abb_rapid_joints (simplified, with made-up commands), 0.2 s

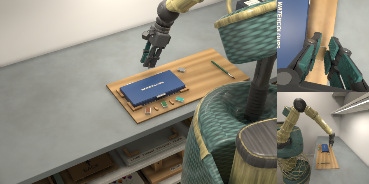R joints 146 -5 25 103 15 -39 95, 688 108 843, -3 34 -94, 99 12 1, 18. Torso joints 419. Camera -638 466 1827, 75 -18 -64, -23 -97 -1
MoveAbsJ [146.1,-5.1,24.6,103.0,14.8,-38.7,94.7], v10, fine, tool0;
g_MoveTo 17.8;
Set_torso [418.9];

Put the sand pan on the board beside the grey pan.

MoveAbsJ [145.7,-2.0,25.4,103.7,9.9,-41.9,89.5], v150, fine, tool0;
g_MoveTo 9.9;
